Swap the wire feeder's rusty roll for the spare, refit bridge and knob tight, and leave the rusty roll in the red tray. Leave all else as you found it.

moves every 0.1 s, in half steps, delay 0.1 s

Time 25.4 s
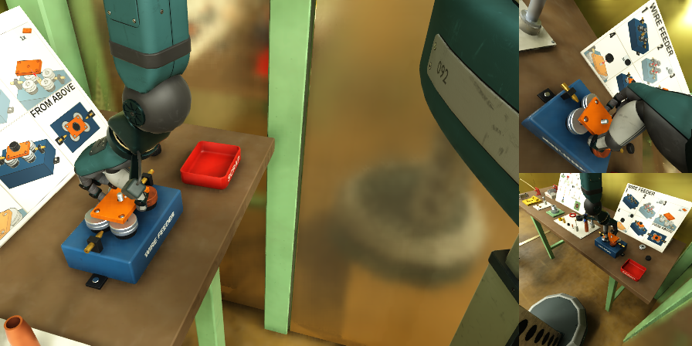C537 R445609379507597522404500529033t515512624i515577625m507543574e482470355

Rm500500497
Rt501521497i502482497m500500497
Rm500500497
R500494500m500500497
R500490500m500500497
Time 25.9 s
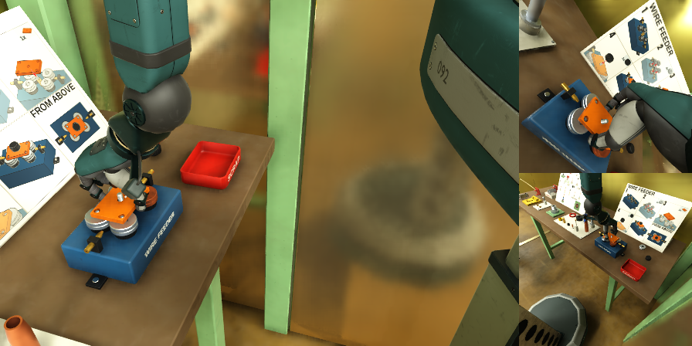C537 R446609379507597522404500529032t515513624i516576625m507543569e482470355

R500488500
R500490500m500500497
R500494500
hold
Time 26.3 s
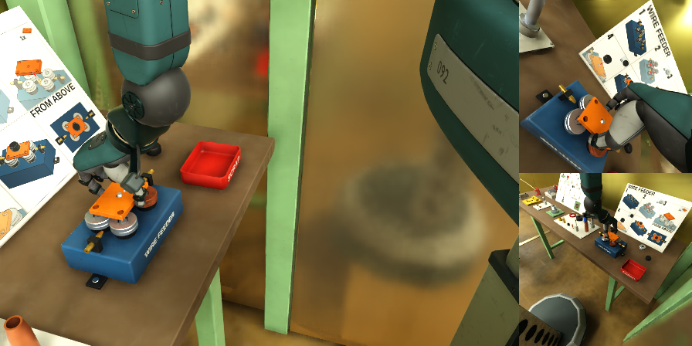C537 R446607379507597522404500529032t515513624i516576625m507543565e482468355

Rm500501498
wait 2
R500486500
R498474500
R499468510500502500500
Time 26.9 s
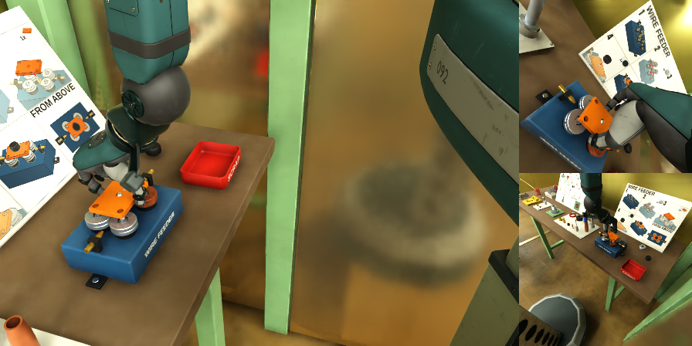C537 R446606379507597522404500529032t515513624i516576625m507544563e483467355

R500472522500504500500
R499484544500508500500
R498494569500512500500
R498508589498516500500
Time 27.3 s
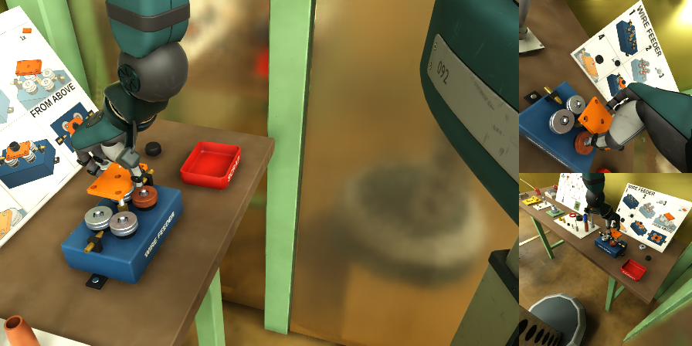C537 R445600384507597522405500532032t515513624i516576625m507544563e485462356

R499518599498518500500
R500524605500516500500
R498526605500516500500
R497530603500514500500
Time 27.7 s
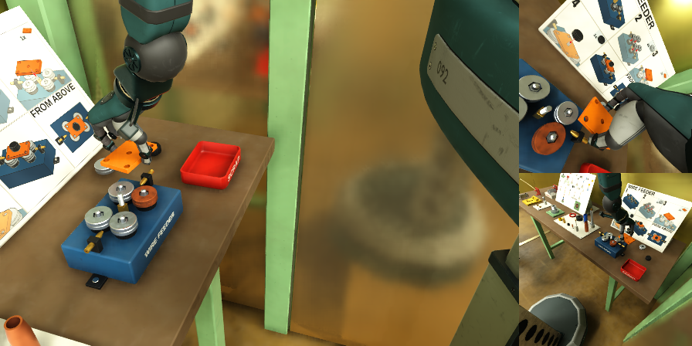C537 R445604404510597520410501543032t515513624i516576625m507544563e489469365

R499534601500514500500
R501540599500514500500
R500544595500512502500
R499544579502510502500
